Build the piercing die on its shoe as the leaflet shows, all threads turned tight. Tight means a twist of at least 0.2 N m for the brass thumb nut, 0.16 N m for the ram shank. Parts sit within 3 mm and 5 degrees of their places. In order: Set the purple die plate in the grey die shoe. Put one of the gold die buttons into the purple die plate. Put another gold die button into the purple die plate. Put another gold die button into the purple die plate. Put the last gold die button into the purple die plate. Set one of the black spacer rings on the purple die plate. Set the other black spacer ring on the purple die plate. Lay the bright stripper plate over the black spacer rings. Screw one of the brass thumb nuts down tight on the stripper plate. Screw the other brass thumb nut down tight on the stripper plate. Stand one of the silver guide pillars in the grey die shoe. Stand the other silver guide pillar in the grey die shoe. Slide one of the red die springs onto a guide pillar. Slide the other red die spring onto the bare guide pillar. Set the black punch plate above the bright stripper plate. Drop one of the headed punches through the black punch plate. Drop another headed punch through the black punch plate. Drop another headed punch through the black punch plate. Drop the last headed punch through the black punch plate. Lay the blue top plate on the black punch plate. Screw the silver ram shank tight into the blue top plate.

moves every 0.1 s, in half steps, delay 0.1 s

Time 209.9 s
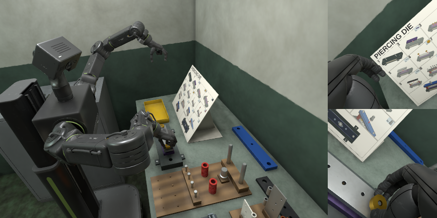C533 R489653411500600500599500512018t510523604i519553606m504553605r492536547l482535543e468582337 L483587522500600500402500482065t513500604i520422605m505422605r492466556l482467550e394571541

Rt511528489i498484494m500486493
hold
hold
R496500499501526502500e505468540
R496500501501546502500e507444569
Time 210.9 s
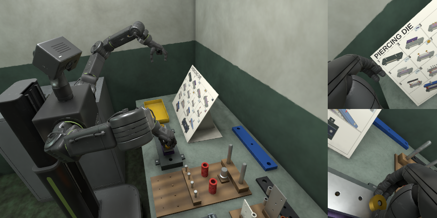C533 R489653411500600500599500488017t508523604i520552606m506553605r492536547l482535543e469575346 L483587521500600500402500482065t513500604i520422605m505422605r492466556l482467550e394571541

hold
R498500499500520500500t515528488i497484493e498476532
R498500499500536500500e497460555
R498498499500536500500
R498498501500524500500t516528488i496483493
hold
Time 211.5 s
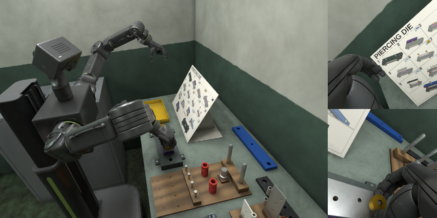C533 R489653411500600500596500473017t509523604i521552605m506553605r492536547l482535543e469570353 L483587521500600500402500482065t513500604i520422605m505422605r492466556l482467550e394571541

hold
Rt517528488i498484494
hold
Rt510515496i499492497m499493497e498494507
R498498501t499500500i499500500m500499500e494486510
R498496501t500499500i499501500m500501500e495484512
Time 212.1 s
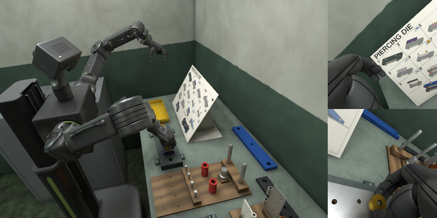C533 R489653411500600500596500470019t508522604i519553605m505554605r492536547l482535543e468569354 L483587521500600500402500482065t513500604i520422605m505422605r492466556l482467550e394571541

Rt501498500i499501500m500501500
Rt502498500i499502500m500502500
Rt501498500i500502500m500502500
Rt502493500i500509499m500508499r500500501l500500502
Rt503493500i501510499m500509499r500498505l500499503
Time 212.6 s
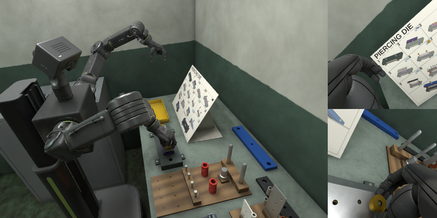C533 R489653411500600500595500470027t509518604i519558606m505558606r492536547l482535543e468567355 L483587521500600500402500482065t513500604i520422605m505422605r492466556l482467550e394571541

R498494499i501507500r500499504l500498505
R498482499t502498500m500503500e488482501
R497478497r500500502l500500503e485476500
Rl501500501
R497490497r500500502l501500501
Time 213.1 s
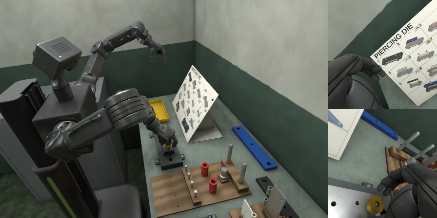C533 R489650411500600500595500470039t512513604i520565606m505565605r492534553l482533548e466564355 L483587521500600500402500482065t513500604i520422605m505422605r492466556l482467550e394571541

Rr500500502l500500501
Rl500500501
Rl500500501
Rr500500501
hold
R499500498r500499501
hold
R501500498
hold
R499500496
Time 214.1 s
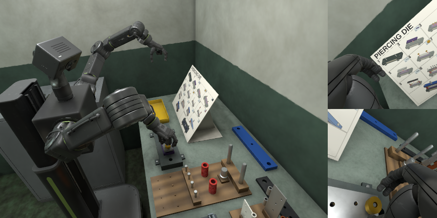C533 R489650411500600500595500470039t512513604i520565606m505565605r492533556l482533550e466564355 L483587521500600500402500482065t513500604i520422605m505422605r492466556l482467550e394571541

hold
hold
R503478497e485478500
R512456492500498500500t501503500i500497499m500498500e471460493
R543442482500492500500t501505500i500495499m500495500e465462470
R575442471500482500500i500495500e471484448
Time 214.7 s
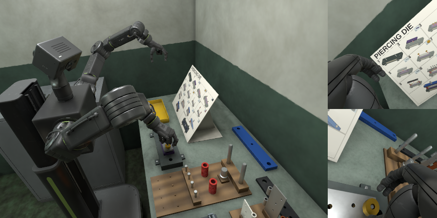C533 R490646410500600500596500470037t512514604i520563605m505564605r492533556l482533550e462559353 L483587521500600500402500482065t513500604i520422605m505422605r492466556l482467550e394571541

R603452461500476500500t500504500m500496500e487518425
R620462452500472500500t500503500i500500501m500499500e500546419
R625468451501472498500t501512498i500495499m500495499r500501498l500500499e512566422
R627470450501472498500t500500501i500499500m500499500r500501500l501500500e514574432
R627470448501472498500t501509499i500494499m500494499r500500499l500500499e515570448
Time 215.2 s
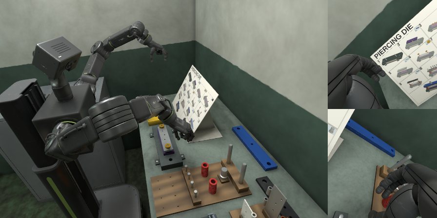C533 R512637403499600500599501487022t513524603i520558605m505558605r492534555l482533549e462567338 L483587521500600500402500482065t513500604i520422605m505422605r492466556l482467550e394571541

R627472448499472498500t499495501i500502500m500502500r500500501l500500501
R627472448499472498500
R625472451499472498500m500503501r500500501
R618474455501472498500
R605476460501476498500t500499500
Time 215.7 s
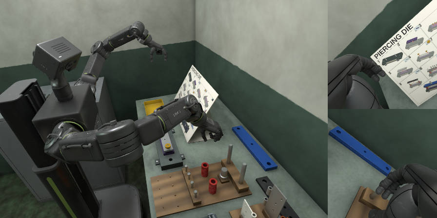C533 R539631393499600500600501508026t512520604i520559605m505559605r492534556l482533550e465577335 L483587521500600500402500482065t513500604i520422605m505422605r492466556l482467550e394571541

R581482469501482498500
R554488479499488498500e517514524
R528494488
hold
hold
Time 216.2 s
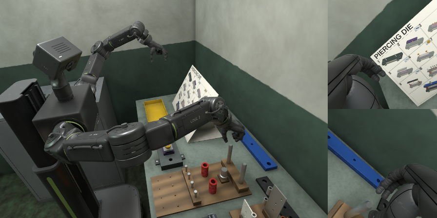C533 R553628387499600500598501518027t512520604i520559605m505559605r492534556l482533550e468580339 L483587521500600500402500482065t513500604i520422605m505422605r492466556l482467550e394571541

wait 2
R498498501
R498500501
R497512503
R497526505
R497538505501500498500
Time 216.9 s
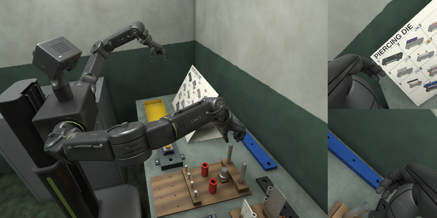C533 R553630388500600500598501518027t512520604i520559605m505559605r492534556l482533550e469581339 L483587521500600500402500482065t513500604i520422605m505422605r492466556l482467550e394571541

R499544502
R498542501
R498538499t500502500i500499500m500497500
R498526499t500505500i500496500m500495500
R498516499m500495500
